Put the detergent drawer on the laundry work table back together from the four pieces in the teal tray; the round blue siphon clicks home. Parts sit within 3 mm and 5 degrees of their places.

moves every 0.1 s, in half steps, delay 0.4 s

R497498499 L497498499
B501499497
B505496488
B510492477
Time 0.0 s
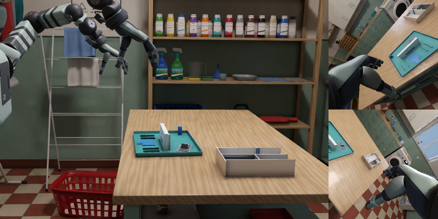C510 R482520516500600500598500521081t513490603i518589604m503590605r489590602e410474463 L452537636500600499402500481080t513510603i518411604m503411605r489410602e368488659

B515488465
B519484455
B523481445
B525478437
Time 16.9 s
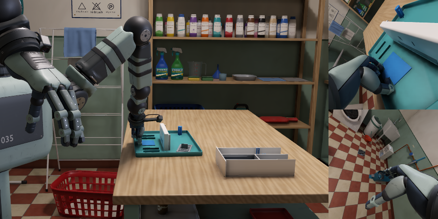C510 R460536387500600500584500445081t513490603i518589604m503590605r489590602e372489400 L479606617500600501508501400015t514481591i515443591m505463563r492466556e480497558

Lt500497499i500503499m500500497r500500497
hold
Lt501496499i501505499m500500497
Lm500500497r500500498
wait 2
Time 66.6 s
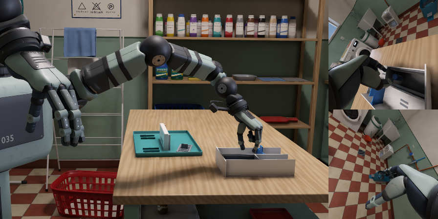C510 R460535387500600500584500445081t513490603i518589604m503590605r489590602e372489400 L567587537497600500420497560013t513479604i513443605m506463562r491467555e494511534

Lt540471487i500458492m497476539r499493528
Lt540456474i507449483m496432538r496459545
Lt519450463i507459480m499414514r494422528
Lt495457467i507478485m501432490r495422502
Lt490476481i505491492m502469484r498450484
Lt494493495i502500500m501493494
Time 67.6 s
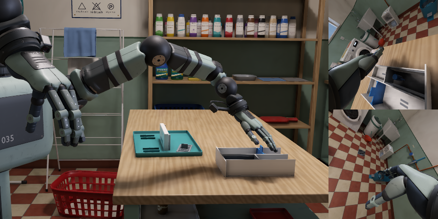C510 R460535387500600500584500445081t513490603i518589604m503590605r489590602e372489400 L567587537497600500420497560023t551415564i521383585m504376591r485384588e494511534

Lt476531494i501536498m503533463r504547455
Lt483522494
Lt491510496m500502494
Lt495503498i500502499m500501495
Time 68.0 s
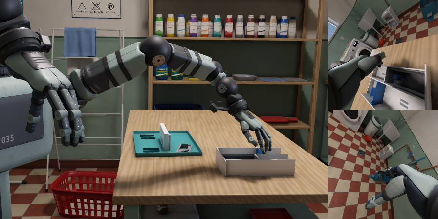C510 R460535387500600500584500445081t513490603i518589604m503590605r489590602e372489400 L567587537497600500420497560000t540435575i513436608m503446595r489437598e494511534

L497502502493502497500t498501498m500500496r500500499
L495506503487502494500
L496512505483500492500i500501500
L496518505482500490500i500502500
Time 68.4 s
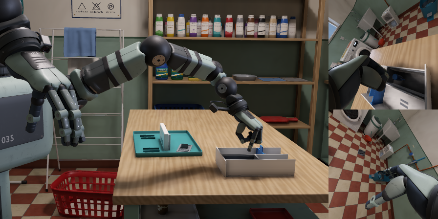C510 R460535387500600500584500445081t513490603i518589604m503590605r489590602e372489400 L567587537497600500420497560000t519462569i514458605m505463566r492466556e494511534

L493522504486500492500i500501500
L496520500i500499500
L497518499i500499500
L497514499
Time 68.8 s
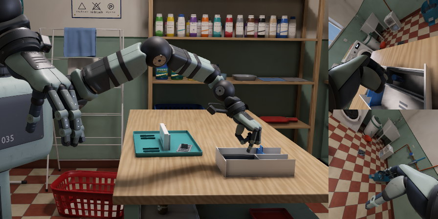C510 R460535387500600500584500445081t513490603i518589604m503590605r489590602e372489400 L567589537501600491420507560000t518463568i514460605m505463562r492466556e495513539

L497512499
L497514499i500499500
L497516502i500499500
L497524502i500499500
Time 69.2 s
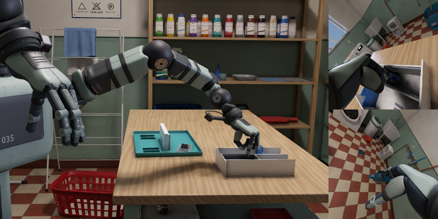C510 R460535387500600500584500445081t513490603i518589604m503590605r489590602e372489400 L567593537504599486421512560000t518463568i515461604m505463562r492466556e496515540

L497530502
L498536504i499498501
L498536504i499497501
L496538505i499495502
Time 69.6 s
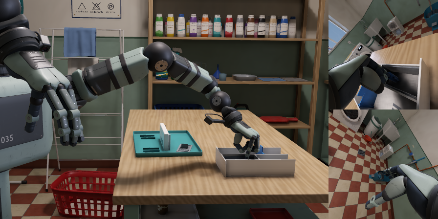C510 R460535387500600500584500445081t513490603i518589604m503590605r489590602e372489400 L567594537505599485421513560000t518463568i515463603m505463562r492466556e496516541

hold
Li499494502
L494538506
Li499493502
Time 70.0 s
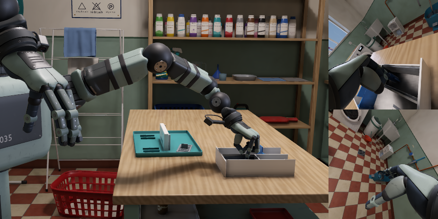C510 R459535387500600500584500445081t513490603i518589604m503590605r489590602e373489400 L567595537506599485421514560000t518464568i515465603m505463562r492466556e497517541

Li498492503
L496530505
L496520505i498491503e504508491
L498504504i498491503
L498486504i498490503
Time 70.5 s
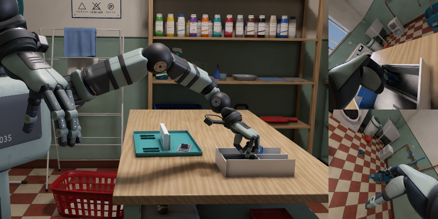C510 R459535387500600500584500445081t513490603i518589604m503590605r489590602e373489400 L567595537506599485421514560000t518464568i515464603m505463562r492466556e497517541

L498468504i498489503
L497450502i500499500
L494450502i501505499
L494462499
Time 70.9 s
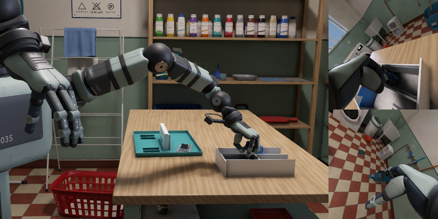C510 R460536387500600500584500445081t513490603i518589604m503590605r489590602e372490400 L567594537504599486420511559000t518463568i514457606m505463562r492466556e496516540

L497480499i501504499
L500492500
hold
hold
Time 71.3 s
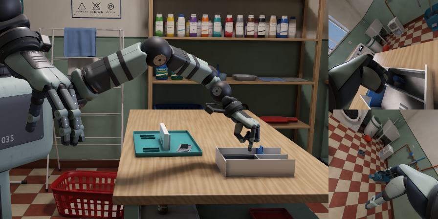C510 R460535387500600500584500445081t513490603i518589604m503590605r489590602e372489400 L567585537504599486421512560000t518463568i514457605m505463562r492466556e494511540

hold
hold
hold
hold
hold
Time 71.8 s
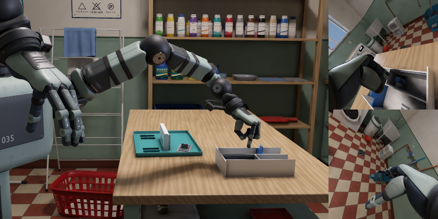C510 R460535387500600500584500445081t513490603i518589604m503590605r489590602e372489400 L567584538504599486421511560000t518463568i515459605m505463562r492466556e494510540

hold
Lt499500507i499493502m500500504
Lt498507524i500477504m499496519
Lt496528536i501462502m499480536
Lt496543529i503460498m500454538
Lt497540514i505472496m501452524
Lt498526500m501465507
Lm501484499
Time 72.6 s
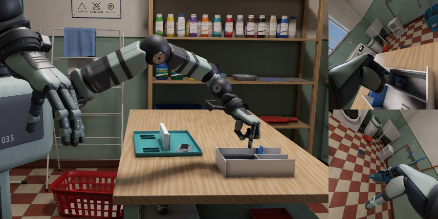C510 R460535387500600500584500445081t513490603i518589604m503590605r489590602e372489400 L567584538504599486421511560000t517465582i514446608m504463574r492466556e494510540

hold
Li501499500m500498500
L491498508500496500500t500494501i501503501m500504500
L475498528500490500500t500490501i501506501m500508500
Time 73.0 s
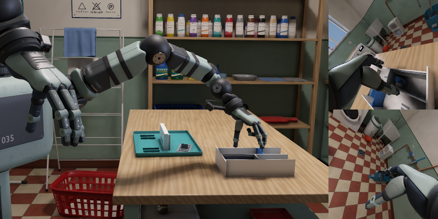C510 R460535387500600500584500445081t513490603i518589604m503590605r489590602e372489400 L567584538504599486421511560080t513507604i519412605m505414606r492466556e494510540

L462498548502478499500t500488501i500509501m500511500
L451498561503460501500t500488500i500509500m500511500
L447498566504446502500t500489500m500511500
L451498561504440502500t500489500m500511500
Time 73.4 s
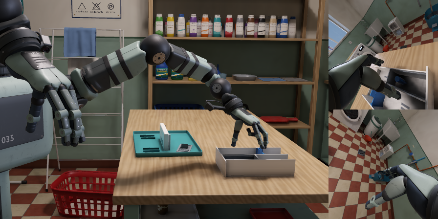C510 R460535387500600500584500445081t513490603i518589604m503590605r489590602e372489400 L566584539504599486419511558080t513507604i520413605m505413605r492466556e493509540

L456500554504440502500t500489500i500503499m500511500e480480446
L461502551502440503500t500488500i500507499m500511500e484490444
L463504550502440503500t500490500i500510500m500511500
L462502548502440503500t500491500i500510500m500511500
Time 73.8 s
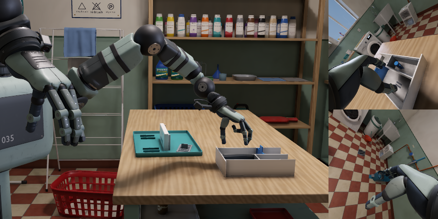C510 R460535387500600500584500445081t513490603i518589604m503590605r489590602e372489400 L556584552507599490405510529054t513493605i520425606m505426605r492466556e487500533

L462502548502440503500t500497500i500510500m500505500
L463504547500440504500t500497500i500510500m500505500
L466506547500440504500i500506500m500502500
L464506549500440504500i500506500
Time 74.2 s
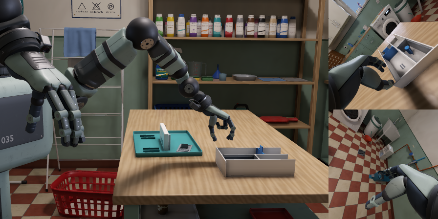C510 R460536387500600500584500445081t513490603i518589604m503590605r489590602e372489400 L548585564508600496401507484031t513480605i520432606m505440605r492466556e483498522

L463508550499440503500t501492498i500504499m500504499r500500499
L459510552498440504500t500499500i500503500m500501500e512522485
L459514554498440504500i500501500
L456518561498440504500m500498500
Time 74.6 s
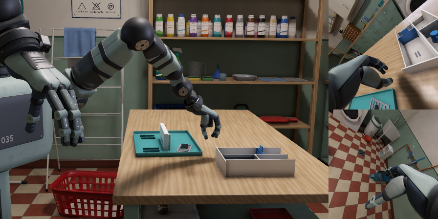C510 R460535387500600500584500445081t513490603i518589604m503590605r489590602e372489400 L540586574505600500418504442020t513477605i520443606m505445605r492466556e482500515

L455522564498446504500m500499500r500500501
L459522559499460503500
L466520547499474503500
L474516530498486501500
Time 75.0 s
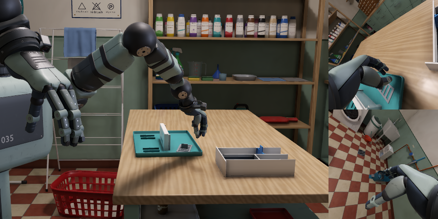C510 R460535387500600500584500445081t513490603i518589604m503590605r489590602e372489400 L532589586502600501452502412015t513474605i520446606m505447605r492466555e485504514

L485510517
L493502507
hold
L497498499
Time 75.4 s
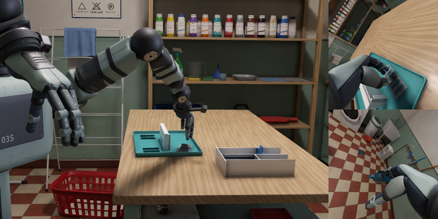C510 R460535387500600500584500445081t513490603i518589604m503590605r489590602e372489400 L524594598500600500478500402016t513475605i520446605m505446605r492466556e489506521

hold
hold
hold
hold
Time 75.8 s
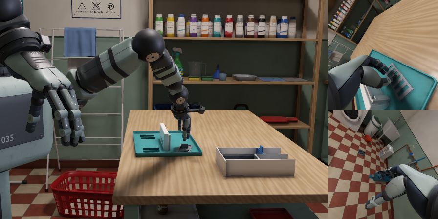C510 R460535387500600500584500445081t513490603i518589604m503590605r489590602e372489400 L522594599500600500479500402016t513475605i520446605m505446605r492466556e490507522

hold
L496516500
L494530502499498503500
L497532502
L498524501
L497516499
L498508501
L498504501
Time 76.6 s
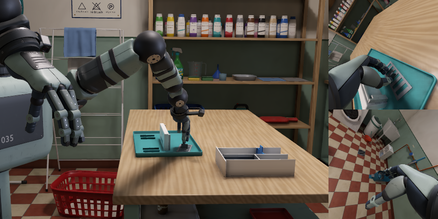C510 R460535387500600500584500445081t513490603i518589604m503590605r489590602e372489400 L522599599499600500480499402016t513475605i520446605m505446605r492466556e491510522

hold
hold
hold
Lt500496500i500504500m500503500
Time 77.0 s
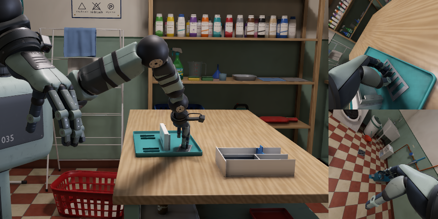C510 R460535387500600500584500445081t513490603i518589604m503590605r489590602e372489400 L522602599499600500480499402016t513475605i520446605m505446605r492466556e492511523

Lt500494500i500506500m500504500
Lt500494500m500505500
Li500504500m500505500
Lt500494498i500503499m500502499r500500499
Lt500499500i500501500m500501500
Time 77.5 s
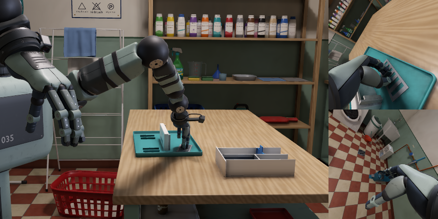C510 R460535387500600500584500445081t513490603i518589604m503590605r489590602e372489400 L522602599499600500480499402011t513472605i520449606m505448605r492466556e493511523

Lm500501500
hold
hold
Lr500500501
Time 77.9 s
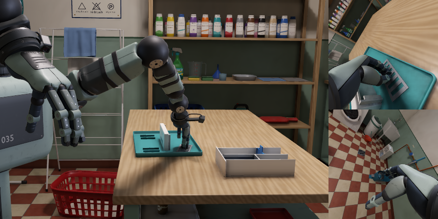C510 R460535387500600500584500445081t513490603i518589604m503590605r489590602e372489400 L522602599499600500480499402002t513467604i520453605m505452605r492466555e492511523

hold
L497498499
L497490499
L498482501
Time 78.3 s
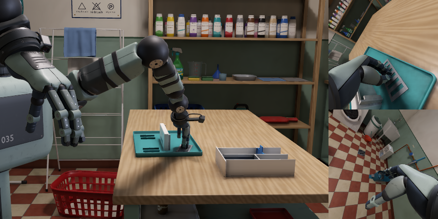C510 R460535387500600500584500445081t513490603i518589604m503590605r489590602e372489400 L522602599499600500480499402003t513469605i520453606m505453605r492466555e492511523

L498474501
L497470499
L497472499
L497478499e495496492
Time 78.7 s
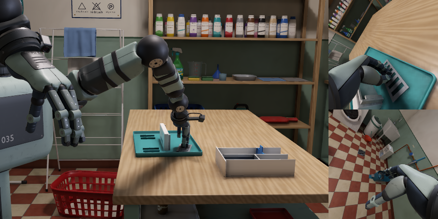C510 R460535387500600500584500445081t513490603i518589604m503590605r489590602e372489400 L522601599499600500480499402003t513469605i520453606m505453605r492466556e492510523

L498486501
L498492501
hold
hold
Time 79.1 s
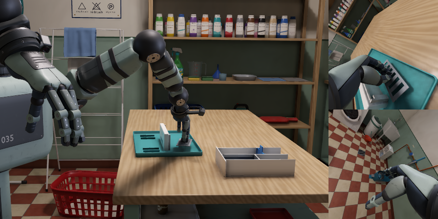C510 R460535387500600500584500445081t513490603i518589604m503590605r489590602e372489400 L522595599499600500479499402003t513469605i520453606m505453605r492466556e490507522

hold
Lr500504499
hold
hold
